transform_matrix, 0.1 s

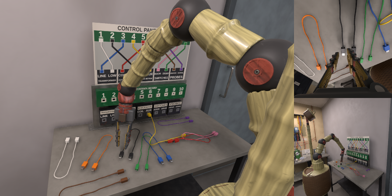R 553 262 69, -18 8 -98, -41 -91 0, 30. Base. Camera -116 371 612, 87 -28 -40, -27 -96 8
matrix: 0.893 -0.412 -0.180 0.553 -0.404 -0.911 0.081 0.262 -0.197 0.000 -0.980 0.069; gripper: 0.030
base: 0.000 0.000 0.000

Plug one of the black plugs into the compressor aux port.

matrix: 0.891 -0.416 -0.180 0.553 -0.408 -0.909 0.085 0.261 -0.198 -0.002 -0.980 0.066
